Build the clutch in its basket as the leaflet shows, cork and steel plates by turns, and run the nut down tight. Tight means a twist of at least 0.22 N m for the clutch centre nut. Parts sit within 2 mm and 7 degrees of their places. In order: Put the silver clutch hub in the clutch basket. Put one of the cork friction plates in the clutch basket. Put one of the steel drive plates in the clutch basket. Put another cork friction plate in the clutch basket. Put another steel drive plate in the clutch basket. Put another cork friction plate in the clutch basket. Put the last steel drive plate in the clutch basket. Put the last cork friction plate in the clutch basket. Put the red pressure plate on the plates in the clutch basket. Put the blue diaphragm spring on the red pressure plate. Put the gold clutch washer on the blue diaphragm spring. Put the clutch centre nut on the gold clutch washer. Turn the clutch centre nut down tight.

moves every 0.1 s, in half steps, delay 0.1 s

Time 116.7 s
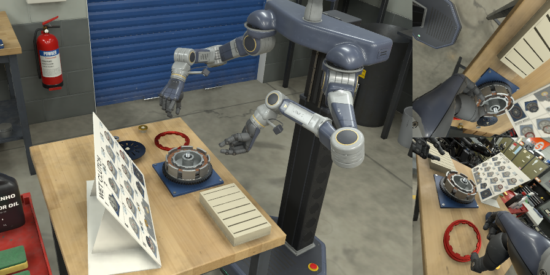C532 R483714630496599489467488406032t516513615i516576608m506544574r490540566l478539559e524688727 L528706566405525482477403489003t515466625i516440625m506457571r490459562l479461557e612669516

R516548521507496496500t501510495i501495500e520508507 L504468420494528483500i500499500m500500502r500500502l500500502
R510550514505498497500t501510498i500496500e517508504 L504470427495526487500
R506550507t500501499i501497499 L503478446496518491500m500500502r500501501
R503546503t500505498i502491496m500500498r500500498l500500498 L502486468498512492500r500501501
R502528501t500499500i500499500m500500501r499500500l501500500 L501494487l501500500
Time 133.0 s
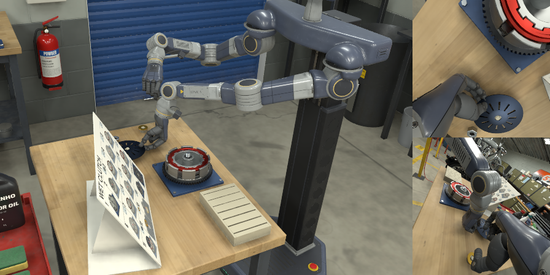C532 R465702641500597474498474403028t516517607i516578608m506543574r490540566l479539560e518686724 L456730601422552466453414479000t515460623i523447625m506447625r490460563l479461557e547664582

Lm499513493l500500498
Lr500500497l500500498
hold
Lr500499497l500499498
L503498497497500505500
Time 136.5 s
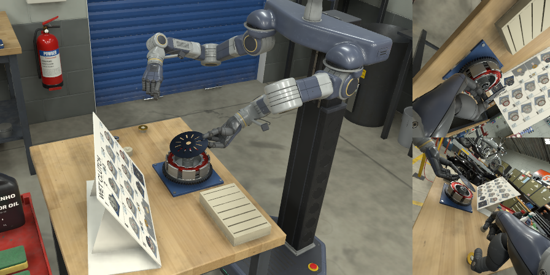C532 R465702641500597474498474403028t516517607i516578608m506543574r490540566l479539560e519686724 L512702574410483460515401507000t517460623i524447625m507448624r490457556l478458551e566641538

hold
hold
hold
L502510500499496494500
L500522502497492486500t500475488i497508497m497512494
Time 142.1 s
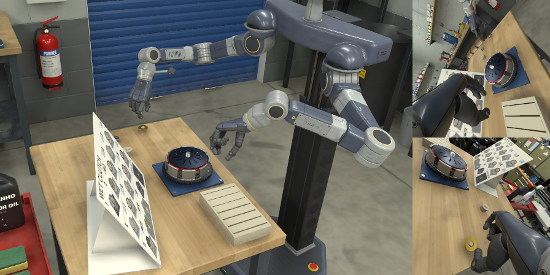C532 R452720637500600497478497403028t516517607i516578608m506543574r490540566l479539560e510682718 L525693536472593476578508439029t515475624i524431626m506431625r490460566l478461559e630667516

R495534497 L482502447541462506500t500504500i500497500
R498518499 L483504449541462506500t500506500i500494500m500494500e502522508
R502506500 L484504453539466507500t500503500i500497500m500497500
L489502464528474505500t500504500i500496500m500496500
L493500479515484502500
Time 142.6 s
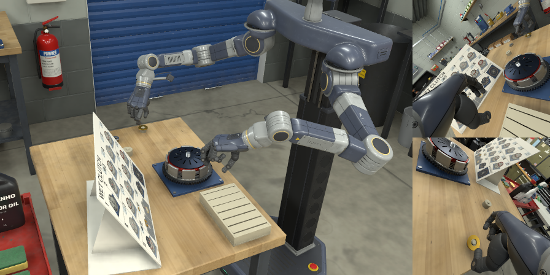C532 R451726637500600498477498403028t516517607i516578608m506543574r490540566l479539560e510684716 L519694523471596503592529475042t515481624i524425626m506425625r490460566l478461559e631675518

L498500492506492500500
hold
hold
R502498501
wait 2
R500498502 L500498502
L501498504
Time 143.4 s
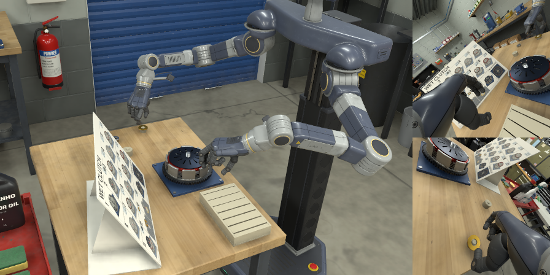C532 R451725637499600498477498403028t516517607i516578608m506543574r490540566l479539560e510684717 L519694521470595506593531482045t515483624i524423626m506423625r490460566l478461559e631677519

hold
hold
hold
R502514501
R500528502
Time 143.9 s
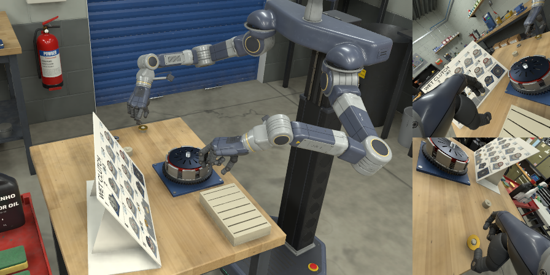C532 R451726637499600498477498403028t516517607i516578608m506543574r490540566l479539560e510684717 L518694521470595506593531482045t515483624i524423626m506423625r490460566l478461559e631677519

R500530502
R502526501
R502524501
R502520501
R502512501
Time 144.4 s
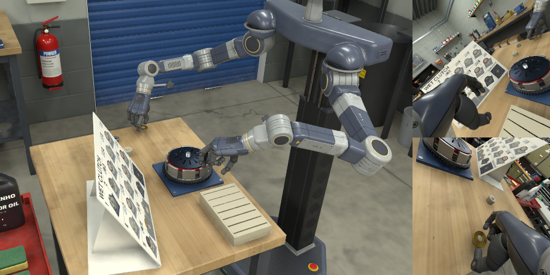C532 R451734637500600498477498403028t516517607i516578608m506543574r490540566l479539560e512688715 L518694521470595506593531482045t515483624i524423626m506423625r490460566l478461559e631677519

hold
hold
R502498500t500504500i500496500
Rt500505500i500495500
Rt501505500i500495500
Ri501495500
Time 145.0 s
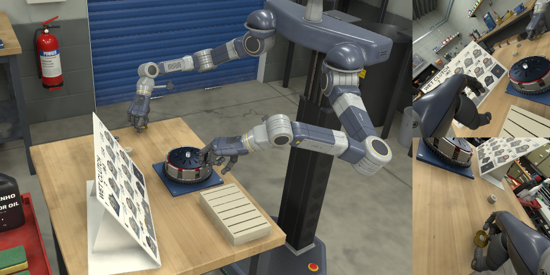C532 R451735637499600498477498403024t516520607i516575608m506543574r490540566l479539560e512689715 L518694521470595506593531482045t515483624i524423626m506423625r490460566l478461559e631677519

Rt501502500i501495500
Rt499497500i500499500
Rt499500499i500498499m500500499r500500499l500500499
Rt500503499i500496498m500500497r500500497l500500497
Rt501505499i501495498l501500497
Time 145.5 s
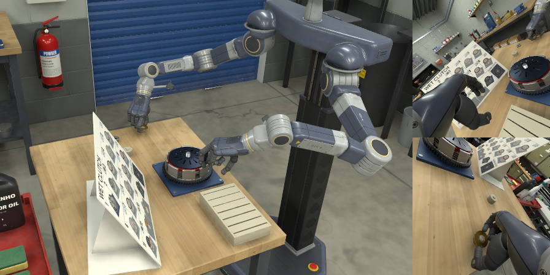C532 R451735637499600498477498403022t516520607i517571608m506543574r490540566l479539559e512689715 L518694521470595506593531482045t515483624i524423626m506423625r490460566l478461559e631677519

Rm500500497r500500497
Rt501506499i501494499m500500497r500500497l501501497
Rm500500497
Rt500503499i500496499m500500497r500500497
R502498501m500500497r500501498l500501498
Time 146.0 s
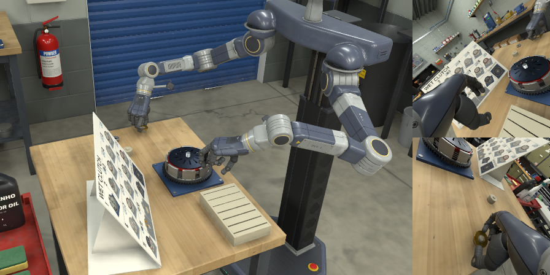C532 R451734637499600498477498403019t517522606i517569607m506543569r490540561l479540555e512689715 L518694521470595506593531482045t515483624i524423626m506423625r490460566l478461559e631677519

R502490501m500501498
R502480500498500500500
R505462495494500501500e496486507
R510448489488500503500
R518428475479500505500t499502499m500500501r499501501l500500501
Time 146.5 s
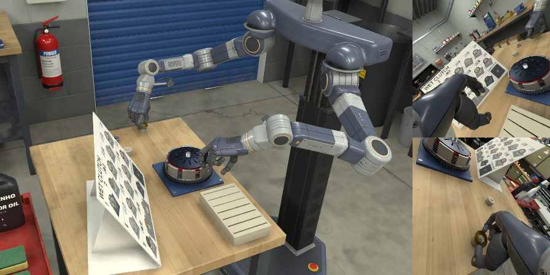C532 R451730636499600496477496403019t517523606i517569607m506544566r490541559l479541553e512687716 L518694521470595506593530482045t515483624i524423626m506423625r490460566l478461559e631677519

R530416457472500505500
R546430437478500504500e501504498
R556454420490500502500e486494487
R565472407t500503498i501495498m500500499r500500499l500500499e473490474
R570480402504500499500e461486462
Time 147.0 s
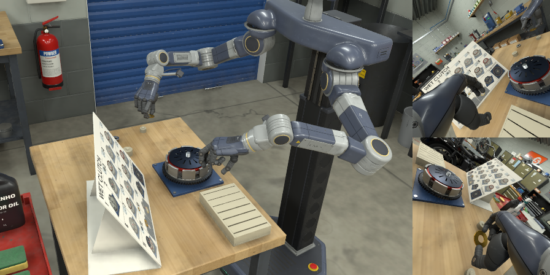C532 R460713622495598479478479405019t517523607i517569607m506544567r490542560l478541554e513687716 L518694521470595506593531482045t515483624i524423626m506423625r490460566l478461559e631676519

R570482402506500499500t500505498i501493498m500500497r500501498l500500498e455482452
R570482404504500499500e454480440
R572482403504500499500m500501498r500501498l500501498e455482429
R570482404504500499500e454478419
R567484406506500499500e459476411
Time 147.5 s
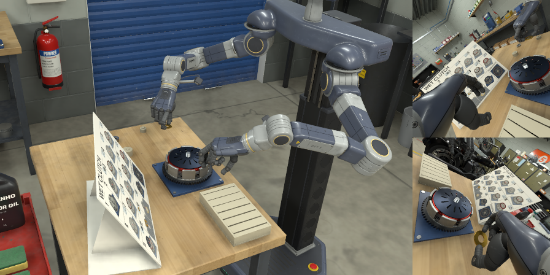C532 R479708595496599484478483404018t517523606i517569608m506544564r490543558l478541552e501683702 L518694521470595506593531482045t515483624i524423626m506423625r490460566l478461559e631676519

R562490412506500499500e468478407
R551504427508500498500e479482417
R538516445510500498500
R528522456510500498500
R524524463510500498500
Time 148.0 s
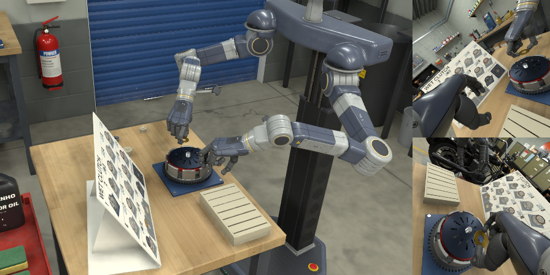C532 R494708573498600491478491403019t517523606i517569608m506545564r490543557l478542551e493677680 L518694521470595506593531482045t515483624i524423626m506423625r490460566l478461559e631676519

R518518473508500498500
R513510484504500501500
R507504494
R502500501500500500500
hold
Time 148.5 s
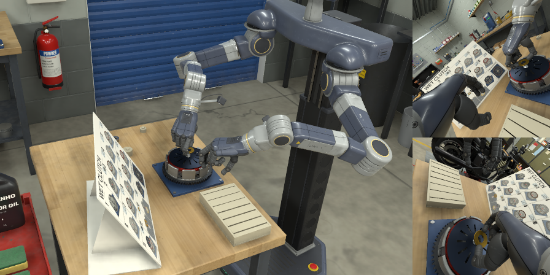C532 R498712566499600498478497403019t517523606i517569608m506545564r490543557l478542551e493676670 L519694521470595506593531482045t515483624i524423626m506423625r490460566l478461559e631676519

hold
R500500502
hold
hold
R501500504
hold
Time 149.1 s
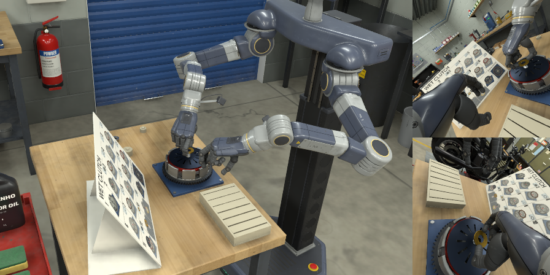C532 R498712567499600497477497403019t517523606i517569608m506545564r490543557l478542551e493676670 L519694521470595506593531482045t515483624i524423626m506423625r490460566l478461559e631676519

hold
hold
R500502502502500500500
R500508502502500501500
R500510502
R501510504
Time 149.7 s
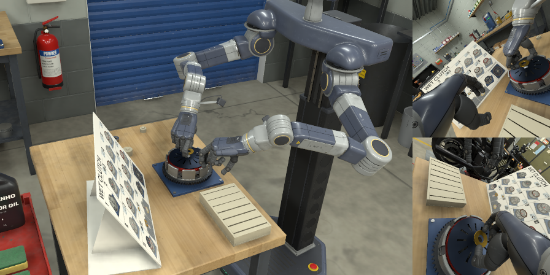C532 R498714567499600499478498403019t517523606i517569608m506545564r490543557l478542551e493677670 L518694521470595506593531482045t515483624i524423626m506423625r490460566l478461559e631676519

R501510504
R500510502
R500512502
R501512504
R501508504
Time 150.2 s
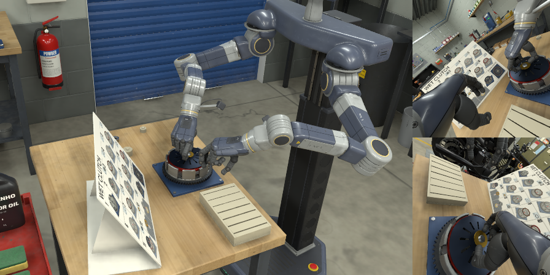C532 R498717567499600499477498403019t517523606i517569608m506545564r490543557l478542551e494678670 L518694521470595506593531482045t515483624i524423626m506423625r490460566l478461559e631676519

Rt498504498m500500499r500501499
hold
hold
Rt500502499i501496499
Rt501500500i500499500m500500501r500499500
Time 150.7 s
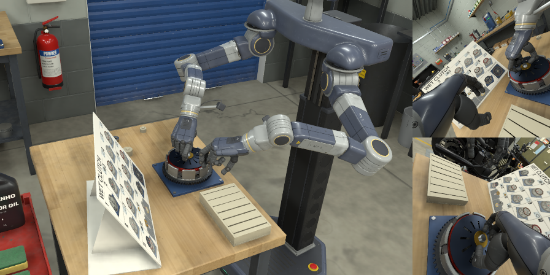C532 R497718567499600498477498403019t516523606i517569608m506545563r490544556l478542551e494679670 L519694521470595506593531482045t515483624i524423626m506423625r490460566l478461559e631676519

Rt501498500i500501500
Rt500497500i499503500
Rt499495500i499505500
Rt498494501i499508500m500499502r500499502l500499501
R500500502t498494501i499508500m500499505r500497503l501497503
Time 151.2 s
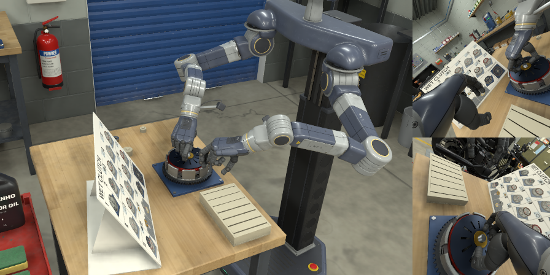C532 R498718567499600499477498403024t516520606i517573607m506545564r490543556l478542551e494679670 L519694521470595506593531482045t515483624i524423626m506423625r490460566l478461559e631676519

Rt499495501m500500506r500498506l500499504
Rt500495500i500501500m500500506r500499504l501499503
Rt501497500i500499500m500500505r500500503l500501504
R501498504m500499504r500500502l501499504e496490499
R501490504t502498500r500500502l501499504e496488499
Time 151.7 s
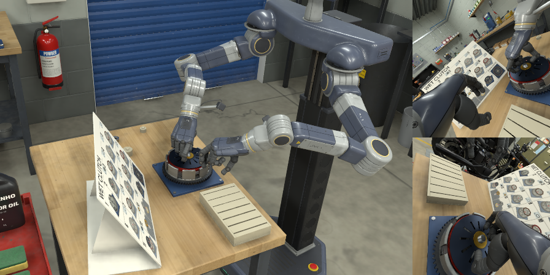C532 R497717567499600499477499403031t515514607i516578607m506544572r490540562l478540556e494679670 L519694521470595506593531482045t515483624i524423626m506423625r490460566l478461559e631676519

R500474502t502499499r500500502
R500454502t501502499r500500502
R488450511498500500500r500500502
R468456527492502502500
R442468548486504503500
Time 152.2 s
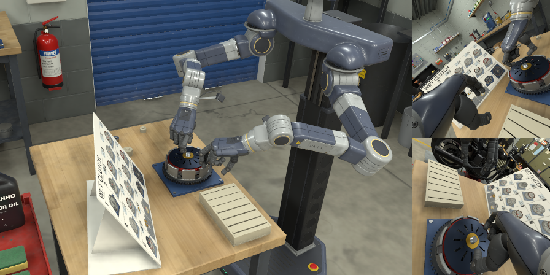C532 R495708568498600498477497403030t516516607i516578607m506543574r490540565l479539559e492675670 L519694521470595506593531482045t515483624i524423626m506423625r490460566l478461559e631676519

R423480563482504503500e508516580
R411488570480504503500e516520585
R409492573483506504500e522524577
R409494571486506503500e522520562
R410500566492506502500e518512547
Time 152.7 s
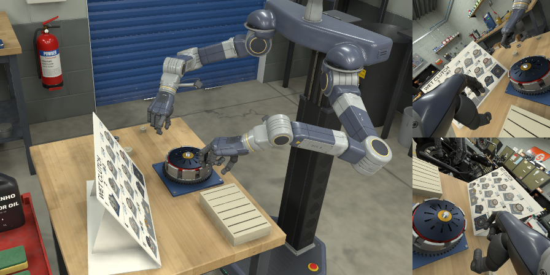C532 R473704585494598482473481406029t516516607i516578607m506543574r490540566l479539559e495679691 L518694521470595506593531482045t515483624i524423626m506423625r490460566l478461559e631677519

R410508566498506500500e510502531
R411516564505506497500e502494516
R411524564513504495500e492482500
R411528562517504494500e484474487
R412530560519504495500
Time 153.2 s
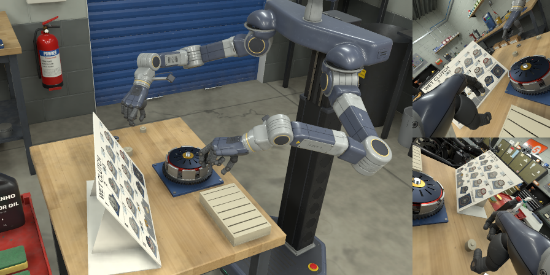C532 R448708602496599486468486406029t516516607i516578607m506543574r490540566l479539559e498679699 L518694521470595506593531482045t515483624i524423626m506423625r490460566l478461559e631677519

R414530559521504495500
R427532552517504496500
R446536539510504498500
R466532527
R482522517
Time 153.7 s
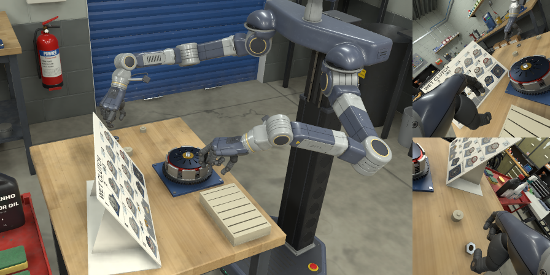C532 R428718616501600500465500406029t516516607i516578607m506543574r490540566l479539559e494674692 L518694521470595506593531482045t515483624i524423626m506423625r490460566l478461559e631677519

R492512508
hold
hold
hold
hold
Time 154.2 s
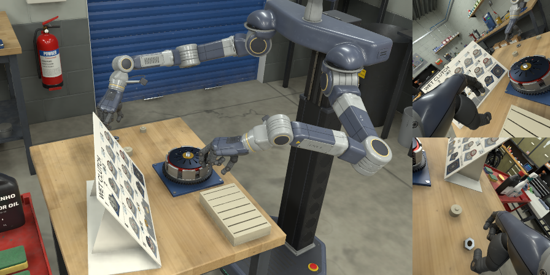C532 R426720617500600500465500406029t516516607i516578607m506543574r490540566l479539559e494674690 L518694521470595506593531482045t515483624i524423626m506423625r490460566l478461559e631677519

hold
R502498501
hold
R502496501
hold
R502498501
hold
Rt500499504i499503506
Rt503492512i499511514
Rt500482516i499521516
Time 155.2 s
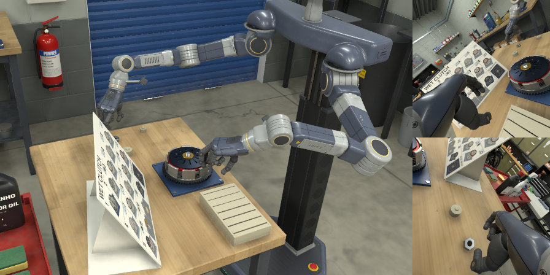C532 R426720617500600500465500406030t516516607i516579609m506543574r490540566l479539559e494674690 L518694521470595506593531482045t515483624i524423626m506423625r490460566l478461559e631677519

Rt498477512i500523509
Rt498480505
Rt499489500
Rt499495499
hold
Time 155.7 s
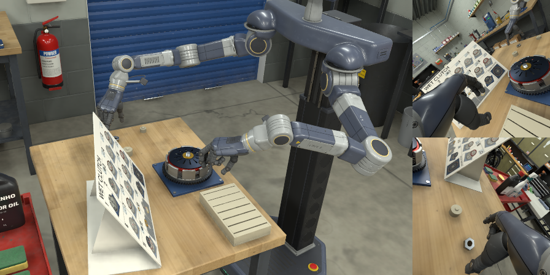C532 R426720617500600500465500406070t516490623i515605624m506543574r490540566l479539559e494674690 L518694521470595506593531482045t515483624i524423626m506423625r490460566l478461559e631677519

hold
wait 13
R502508501t500508502i500492502
R502518501t500512503i500488503
R502524501t500507501i500493501
R502522501t500511500i500490500e501504496
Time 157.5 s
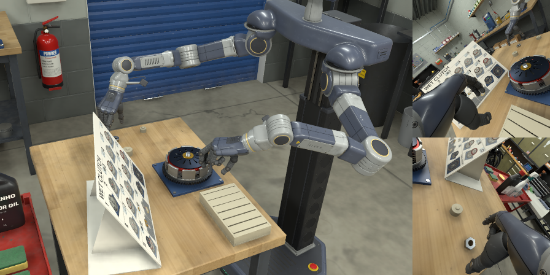C532 R426722617500600500465500406062t515494624i515599625m506543574r490540566l479539559e494675690 L518694521470595506593531482045t515483624i524423626m506423625r490460566l478461559e631677519

R502522501t500509499i500491499
R503520503500502500500t500510500i500489500
R504522501t500511500i500489500
R502522501t500511500i500495500
R502522501i500495500
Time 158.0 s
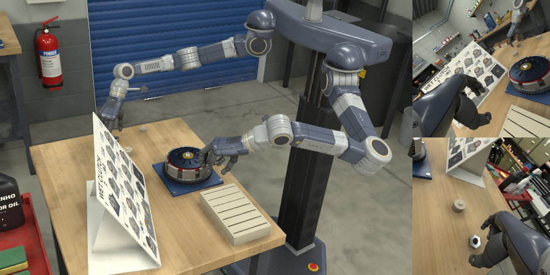C532 R427729617501600500464500407040t515508625i515583626m506543574r490540566l479539559e495678690 L518694521470595506593531482045t515483624i524423626m506423625r490460566l478461559e631677519

R502520501t500502500i500497500
R502512501t500498500i500499500
Rt501507499i501491499m500500499r500500499l500500499
Rt500502500i500499500m500500501r500500501l500501500
Rt500507499i500492499m500500499r500500499
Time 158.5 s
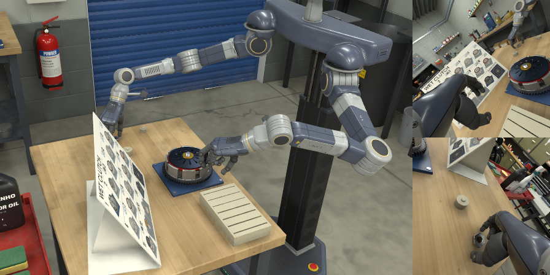C532 R427733617500600500464500407030t515515625i515577625m506543574r490540566l479539559e495680689 L518694521470595506593531482045t515483624i524423626m506423625r490460566l478461559e631677519

Rt501518496i502482496m500500498r500501498l500501498
Rt500506500i500493500m500500501r500500501l500499500
Rt500506501i500502501r500500501l500499501
Rt501509498i501491498m500500501r499500500l500499500
R502500501t502524492i503475491m500500497r500500497l501501498
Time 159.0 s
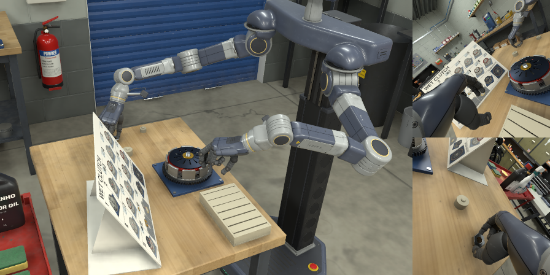C532 R427733617500600500464500407016t515525624i516568625m506543574r490540566l479539559e495680689 L518694521470595506593531482045t515483624i524423626m506423625r490460566l478461559e631677519

Rt503532486i505465485
Rm500500497r500500497l501501497
Rt503535485i506465484m500500497r500500497
Ri505465484m500500497l500500498
Rt504533486i505466485m500500497r500500497l500500498
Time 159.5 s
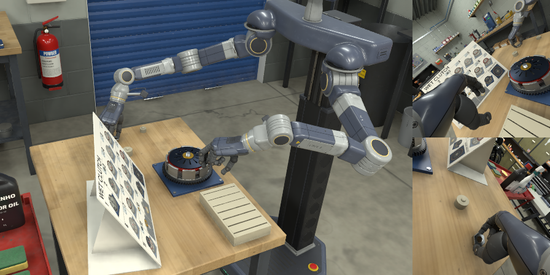C532 R427733617500600500464500407011t515528623i517566625m506543570r490540562l479540556e495680689 L518694521470595506593531482045t515483624i524423626m506423625r490460566l478461559e631677519

R502498501t504530488i503469487m500500497l500500498
R500490502t504527490i504472489m500500497r500501497l500501498
R502480500t504524492i504475491m500500497l500501498
R505462497498498500500t504522493i501477492m500500497r500501498l500501498
R515448492496492501500t504521493i502478492m500501498r500501498
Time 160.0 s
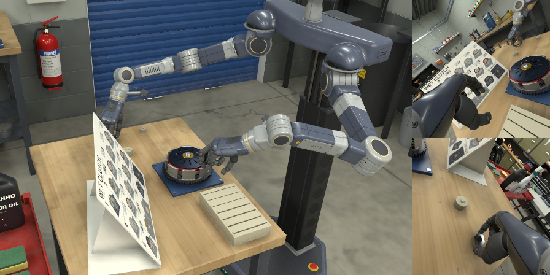C532 R427731617500600500464500407012t515528624i517566625m506543565r490541558l479541553e495679689 L518694521470595506593531482045t515483624i524423626m506423625r490460566l478461559e631677519

R540438477486476503500t503520494i502479493l500501499e499492513
R562436461476458504500t502519494i502480494m500502499r499501499e503502512
R575438454474450503500t502520494m500501499r499502499
R578442451476448502500i503480493
R583452446482448503500
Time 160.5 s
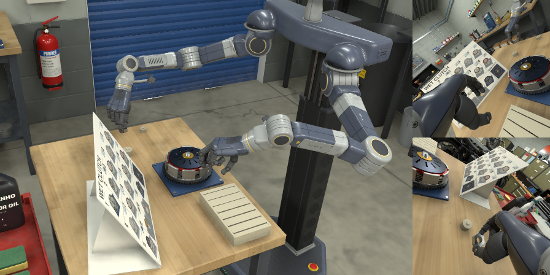C532 R438716609500599485490485402013t516527624i515566625m506545563r490542556l478542551e496679692 L518694521470595506593531482045t515483624i524423626m506423625r490460566l478461559e631677519

R586462441490446502500
R589472438499444502500e482480447
R591480435505444503500t502523492i503479492e482472437
R593484435507444504500e483470426
R595486434507442504500t501524492i503477492e489470416
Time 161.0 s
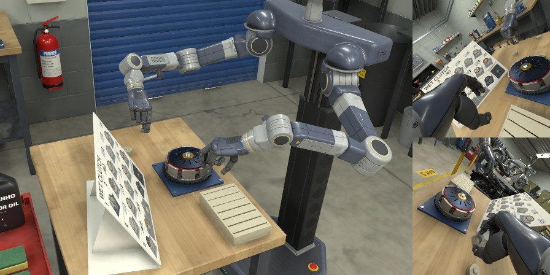C532 R461706593506598481540480411013t516527624i516566625m507545562r490543556l478542551e493676682 L518694521470595506593531482045t515483624i524423626m506423625r490460566l478461559e631676519

R595486434509442504500t502525491i504476491e495468406
R595486434509444504500e501464401
R589490438508448506500
R579496445508454508500t502524492
R564508459507462511500
